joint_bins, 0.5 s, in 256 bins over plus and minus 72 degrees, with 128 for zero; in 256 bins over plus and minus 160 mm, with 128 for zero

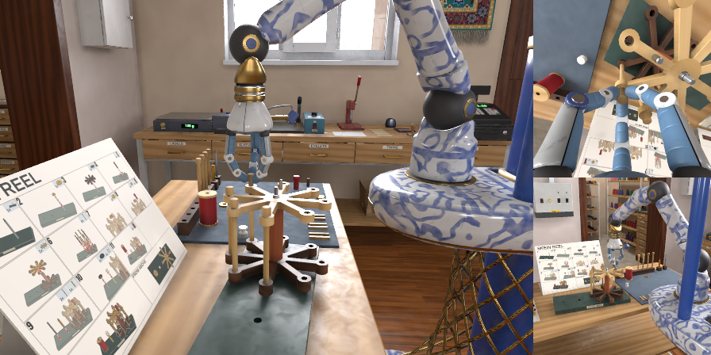R joints -35 30 -18 96 12 56 -69, 505 180 197, -1 1 -100, 14 99 1, 10, tips 0 -13 146, 12 7 146, -11 6 146. Torso joints 583. Base. Camera 419 904 405, 7 -96 -28, -100 -7 0

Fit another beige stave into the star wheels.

128 128 128 129 128 127 128 0 128 128 128 127 126 128 128 128 128 128 128 128 128
